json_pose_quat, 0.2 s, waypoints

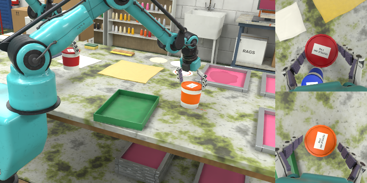R 676 -576 108, 34 -11 -93, -30 -95 0, 116. L 687 136 165, 37 -11 -92, -30 -96 -1, 103. Camera -635 -821 634, 85 34 -40, 40 -92 5
{"right": {"position": [0.676, -0.576, 0.108], "rotation": [0.028, 0.972, -0.151, 0.178], "gripper": 0.116}, "left": {"position": [0.687, 0.136, 0.165], "rotation": [0.025, 0.969, -0.147, 0.197], "gripper": 0.103}}

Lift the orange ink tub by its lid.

{"right": {"position": [0.680, -0.577, 0.102], "gripper": 0.076}, "left": {"position": [0.666, 0.073, 0.168], "rotation": [0.039, 0.961, -0.195, 0.195], "gripper": 0.094}}
